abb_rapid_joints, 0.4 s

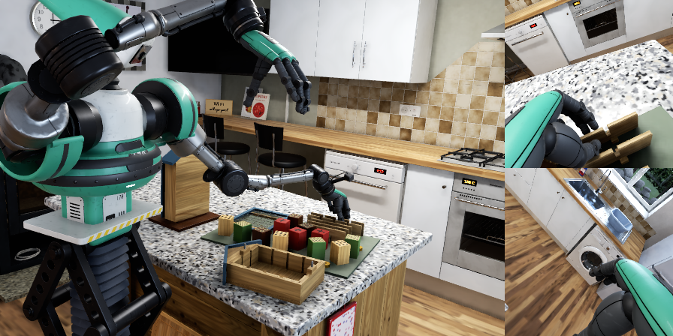R joints 121 22 -78 94 -96 100 -109, 431 7 526, 0 0 -100, 100 0 0, 96, tips 15 -12 123, 21 106 124, 4 106 125, -13 107 122, -28 104 102. L joints 21 35 44 54 -2 -54 43, 384 772 52, 30 -2 -95, -5 -100 0, 13, tips 15 -33 124, 23 -60 125, 6 -61 125, -10 -40 66, -21 -39 60. Torso joints 405. Base. Camera 797 -815 608, -43 87 -23, 89 45 5
T_ROB_R: MoveAbsJ [120.7,22.0,-77.7,94.1,-95.6,100.3,-109.1], vmax, fine, tool0;
T_ROB_R: g_MoveTo 96.0;
T_ROB_R: Set_thumb [14.9,-12.0,123.1];
T_ROB_R: Set_index [21.1,105.6,124.2];
T_ROB_R: Set_middle [3.9,106.3,125.3];
T_ROB_R: Set_ring [-12.6,106.7,121.6];
T_ROB_R: Set_little [-28.2,104.4,102.2];
T_ROB_L: MoveAbsJ [21.2,35.2,44.0,53.8,-1.6,-54.0,42.8], vmax, fine, tool0;
T_ROB_L: g_MoveTo 12.6;
T_ROB_L: Set_thumb [15.3,-32.9,124.1];
T_ROB_L: Set_index [23.5,-60.4,125.2];
T_ROB_L: Set_middle [6.3,-60.6,125.0];
T_ROB_L: Set_ring [-9.8,-40.1,66.5];
T_ROB_L: Set_little [-21.2,-39.4,60.0];
Set_torso [404.7];
Set_base [0.0,0.0,0.0];

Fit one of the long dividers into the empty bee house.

T_ROB_L: MoveAbsJ [21.2,35.2,44.0,53.9,-1.6,-54.0,42.8], vmax, fine, tool0;
T_ROB_L: g_MoveTo 7.3;
T_ROB_L: Set_thumb [15.3,-36.9,124.1];
T_ROB_L: Set_index [23.5,-56.4,125.2];
T_ROB_L: Set_middle [6.3,-56.6,125.0];
T_ROB_L: Set_ring [-9.9,-40.1,66.7];
T_ROB_L: Set_little [-20.9,-39.4,60.1];
Set_base [0.1,0.1,0.0];
